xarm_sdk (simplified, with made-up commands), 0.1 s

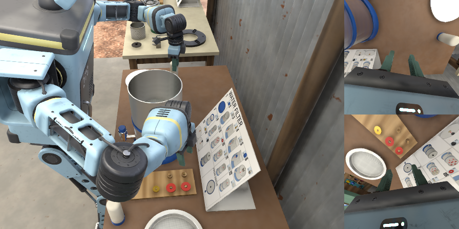R 429 -235 205, 14 -8 -99, 50 86 0, 53. L 425 247 270, 0 1 -100, 25 97 1, 39. Base. Camera 355 -800 962, 3 72 -69, 100 -6 -1
right.set_servo_cartesian([429.2, -235.5, 205.5, -179.9, 9.0, 149.7])
right.set_gripper_position(407)
left.set_servo_cartesian([424.7, 247.2, 270.0, 179.4, -0.1, 165.3])
left.set_gripper_position(304)
base.move(0.0, 0.0, 0.0)

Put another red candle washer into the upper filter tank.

right.set_servo_cartesian([430.4, -240.7, 148.5, -180.1, 9.5, 150.2])
left.set_servo_cartesian([424.6, 247.1, 270.0, 179.4, -0.1, 165.3])
